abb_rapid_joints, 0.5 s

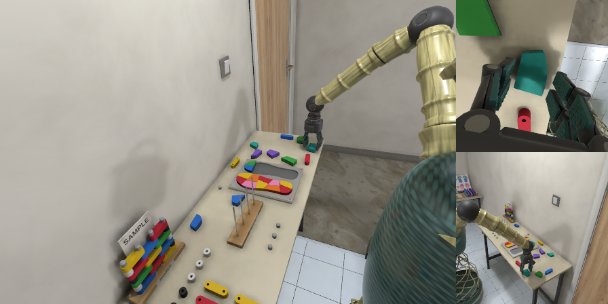R joints 161 45 -18 110 -49 -46 93, 574 -607 39, -1 0 -100, -100 0 1, 58. Torso joints 514. Base. Camera 209 487 730, 57 -63 -53, -79 -61 -12
MoveAbsJ [161.1,44.5,-17.8,109.7,-49.2,-45.6,92.5], vmax, fine, tool0;
g_MoveTo 58.4;
Set_torso [514.1];
Set_base [0.0,0.0,0.0];

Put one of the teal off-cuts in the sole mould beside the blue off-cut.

MoveAbsJ [160.4,44.7,-17.7,109.7,-49.7,-45.1,92.9], vmax, fine, tool0;
g_MoveTo 37.3;
